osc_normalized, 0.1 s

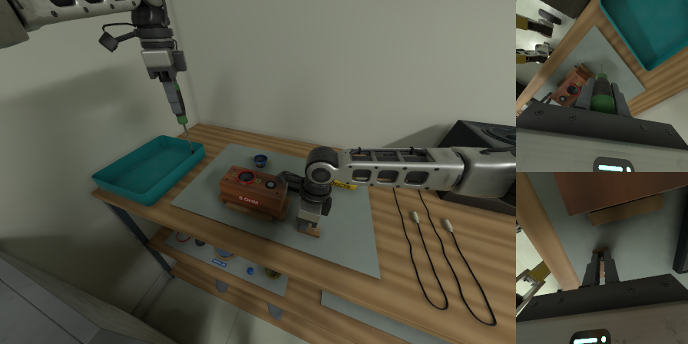R 402 -126 873, 0 0 -100, 93 -36 0, 8. L 567 210 1143, 1 -1 -100, 97 23 1, 29. Base. Head 0 40. Camera 125 1 1296, 77 1 -64, 1 -100 0

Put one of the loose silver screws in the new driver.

[0.001, 0.003, 0.037, 0.000, 0.000, 0.000, 1.00, 0.000, 0.000, 0.000, 0.000, 0.000, 0.000, 1.00, 0.000, 0.000, 0.000, 0.000, 0.000]
